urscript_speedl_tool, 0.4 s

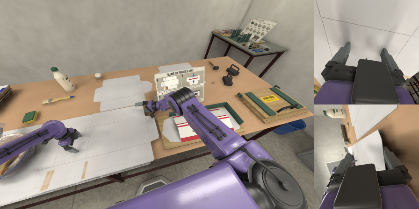R -134 652 516, -90 40 19, 42 90 11, 94. L -517 682 246, 0 100 0, 25 0 -97, 93. Base. Head -17 50. Camera 1544, 0 76 65, 100 0 0

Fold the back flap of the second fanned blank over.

speedl(in_tool([-0.007, -0.097, -0.026, 0.17, -0.12, 0.06]), a=5) # right
rq_move(0) # right
speedl(in_tool([0.000, 0.000, 0.000, 0.00, 0.00, 0.00]), a=5) # left
rq_move(1) # left
set_base([0.000, 0.000, -0.002])
set_head([0.00, 0.00])
